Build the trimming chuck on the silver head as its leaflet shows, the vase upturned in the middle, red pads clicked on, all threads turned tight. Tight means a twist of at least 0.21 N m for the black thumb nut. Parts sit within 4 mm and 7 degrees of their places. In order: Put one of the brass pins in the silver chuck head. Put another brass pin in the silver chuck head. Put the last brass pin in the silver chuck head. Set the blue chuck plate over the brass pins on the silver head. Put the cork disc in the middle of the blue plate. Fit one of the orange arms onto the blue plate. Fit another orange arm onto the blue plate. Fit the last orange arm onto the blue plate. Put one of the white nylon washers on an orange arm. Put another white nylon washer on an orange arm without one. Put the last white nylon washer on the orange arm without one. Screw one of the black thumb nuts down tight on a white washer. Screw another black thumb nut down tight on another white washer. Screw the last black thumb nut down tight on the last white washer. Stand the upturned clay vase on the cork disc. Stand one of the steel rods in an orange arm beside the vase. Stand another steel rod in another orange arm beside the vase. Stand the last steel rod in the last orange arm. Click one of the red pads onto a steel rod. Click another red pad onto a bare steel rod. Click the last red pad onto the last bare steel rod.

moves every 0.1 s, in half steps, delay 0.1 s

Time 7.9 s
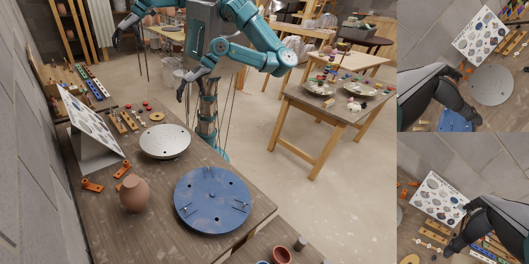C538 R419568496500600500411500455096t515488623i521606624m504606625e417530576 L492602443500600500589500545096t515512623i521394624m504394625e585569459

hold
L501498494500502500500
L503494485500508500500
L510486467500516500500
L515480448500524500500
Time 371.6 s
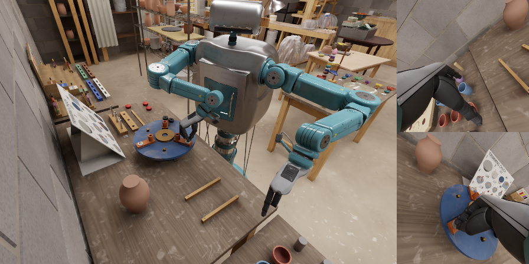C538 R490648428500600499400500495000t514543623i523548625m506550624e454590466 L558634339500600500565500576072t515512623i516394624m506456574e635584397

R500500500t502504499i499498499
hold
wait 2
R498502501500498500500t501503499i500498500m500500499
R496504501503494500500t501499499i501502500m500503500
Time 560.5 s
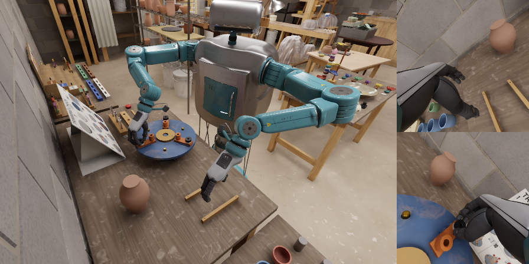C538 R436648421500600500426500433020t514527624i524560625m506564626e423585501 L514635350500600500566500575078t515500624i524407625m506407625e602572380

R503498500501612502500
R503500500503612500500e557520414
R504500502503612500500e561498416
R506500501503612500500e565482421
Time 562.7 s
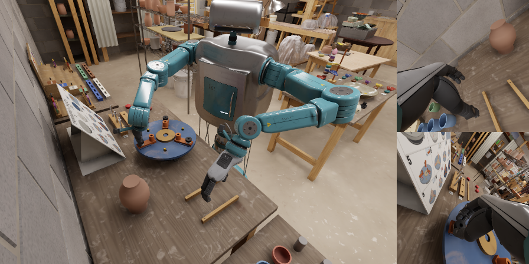C538 R435648422498600500472499596020t515527624i525559625m508564626e454588466 L514635350500600500566500575078t515500624i524407625m506407625e602572380

Rt504523493i497491497m498484493
R504500499499498498500t502510497i499496498m499493497
R509498498499496496500t499500500i501500500m501500500
R509494498499486496500t499499500i501500500m501501500
R507488499500472497500t499498500i500501500m500501500
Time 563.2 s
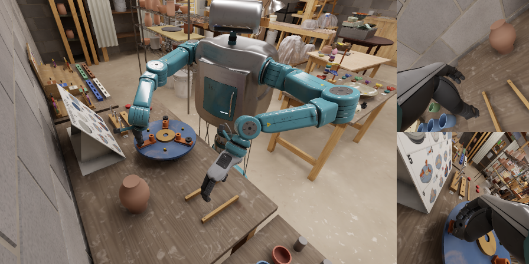C538 R436648422499600500467500595024t515525625i526562626m508566627e452587467 L514635350500600500566500575078t515500624i524407625m506407625e602572380

R504488499502448499500t499498500m500501500
R502494499500426500500t500496500i499501499m500503499
R500498500500410500500t500495500i498508499m499507499e448468538
R500500500500400500500t500498500i498508499m499506499
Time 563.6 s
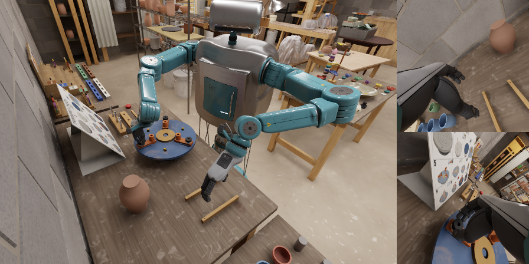C538 R436647422499600500426500568032t515522624i525567625m508570626e443582473 L514635350500600500566500575078t515500624i524407625m506407625e602572380

R500500500502396499500i498507499m499503499
R501500502502396499500i499502500m499499500e446468558
R501500502500398500500t500501500i500499501
R501500502500398500500e451472567
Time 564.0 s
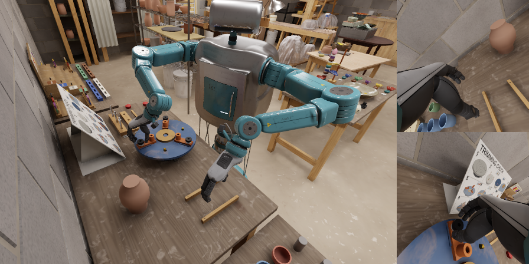C538 R436646422499600500400499498036t515521624i524573625m506572626e432576485 L514635350500600500566500575078t515500624i524407625m506407625e602572380

R500500500502396499500
R500500500502396499500e457480577
R498500501499396498500
R498500501499396498500
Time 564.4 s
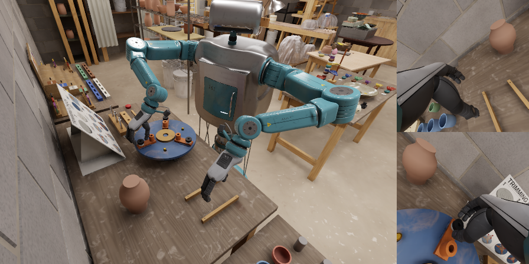C538 R436646422499600500429500429035t515522624i524572626m506572626e423572500 L514634350500600500566500575078t515500624i524407625m506407625e602572380

R498500501500404497500e479490557
R499500498502412499500
R499500498500420497500e500468516
R497500500499432498500
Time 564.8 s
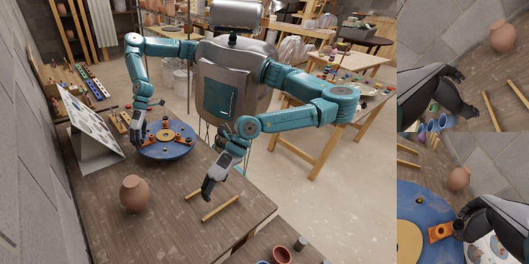C538 R437647422500600501488501401035t515522624i524572626m506572626e420568509 L514635350500600500566500575078t515500624i524407625m506407625e602572380

R495496497497440500500
R498500497500444500500e492540509
R499500496500440500500e489576511
R498502501500432500500e492596503
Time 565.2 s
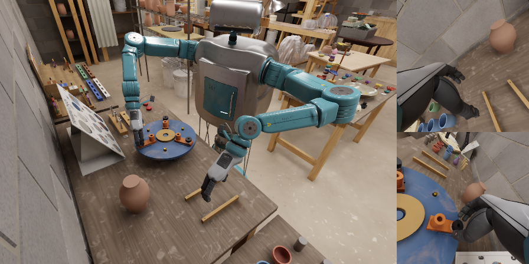C538 R436646421499600500531501405035t515522624i524572626m506572626e419575511 L514635350500600500566500575078t515500624i524407625m506407625e602572380

R498500501500424500500e504592486
R498500501500426500500
R500500500500434500500
R502506499500446500500
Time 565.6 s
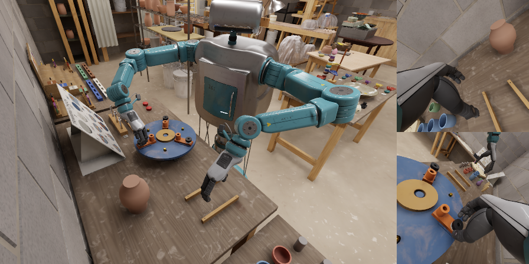C538 R436647422500600500574500432035t515522624i524572626m506572626e421588506 L514635350500600500566500575078t515500624i524407625m506407625e602572380

R499514496500456500500
R498514497500472500500
hold
hold
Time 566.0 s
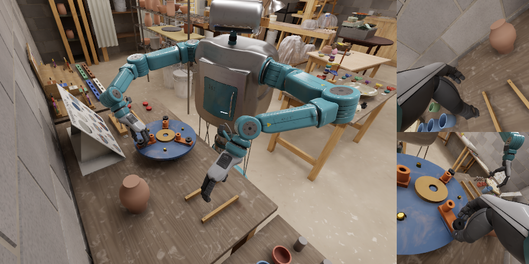C538 R436649421500600500586500450035t515522624i524572626m506572626e424591499 L514635350500600500566500575078t515500624i524407625m506407625e602572380

R498500501500500503500t500501500i500497500m500498500
R497500502t500505500i500493500m500494500
R497500502
Rt500505500i500493500m500494500
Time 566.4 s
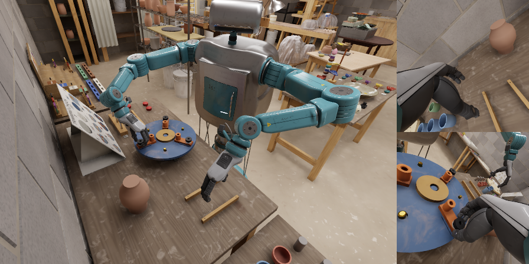C538 R436649422499600500587501450027t515525624i524567626m506567626e424591500 L514635350500600500566500575078t515500624i524407625m506407625e602572380

Rt500505500i500499499m500494500
Rt500501500i499496499m500499499
Rt501513496i498490497m500494497
Rt503525491i498484495m499488494
Rt504534486i497480493m499483492
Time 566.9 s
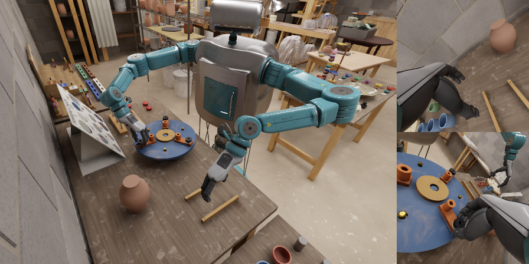C538 R436649422499600500586501450022t515529624i524566626m506565625e424591500 L514635350500600500566500575078t515500624i524407625m506407625e602572380

Rt503529488i497482493m499485493
R500498500500502500500t503522492i497485495m500488495
R500498500500514500500
R498498501500528500500i497486496
R498498501500536500500t503524491i497485495
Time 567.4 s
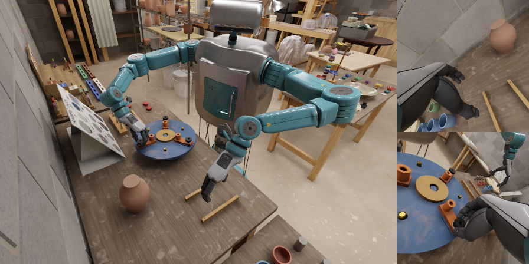C538 R436649422499600500583501444021t514529624i525565625m506565625e423591503 L514635350500600500566500575078t515500624i524407625m506407625e602572380

R498498501500538500500t504527490i497483495m499486495
R500498500500538500500t504526491i497484495m499487495
R500500500500538500500t504524491i497485495m500488495
R499500498498536501500t504523492i498486495m500489495
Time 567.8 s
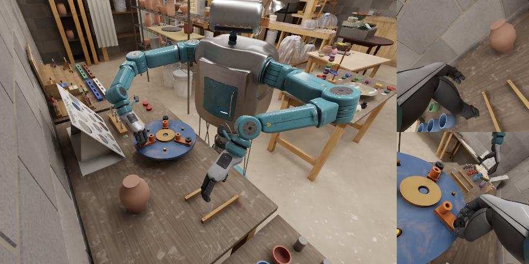C538 R436649422499600501565501424021t514529624i524565626m505564625e420589509 L514635350500600500566500575078t515500624i524407625m506407625e602572380

R497500500498536501500e490476520
R498500501500538500500t504526491i497485495m500488495
R498500501500538500500t505530488i496483494m500486494
R500500500500536500500t506533487i496482494m499484493
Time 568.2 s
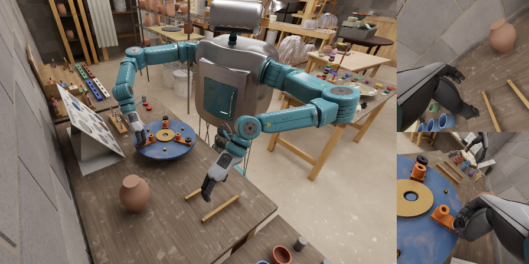C538 R435649422499600500542501409021t513528624i525564625m506564625e419585513 L514635350500600500566500575078t515500624i524407625m506407625e602572380

R498498501500538500500
R498500501500538500500
R500500500499538498500t509533486
R500500500499538498500
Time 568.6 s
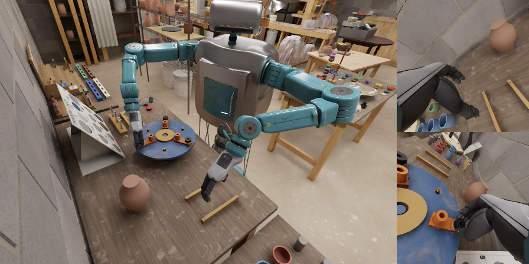C538 R435649422499600500517500401020t511528624i524564626m505564625e418582514 L514635350500600500566500575078t515500624i524407625m506407625e602572380

R500500500500538500500
R500500500500538500500
R503500500500538500500
R502500499500538500500e503500490
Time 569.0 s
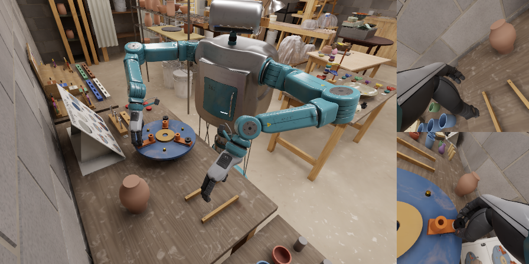C538 R435649422499600500490500400019t510529623i524564626m505564625e418582514 L514635350500600500566500575078t515500624i524407625m506407625e602572380

R502500499500536500500t513532487i497482493
R500498500500528500500
R500498500500520500500t515532486i496482493
R503498500500516500500
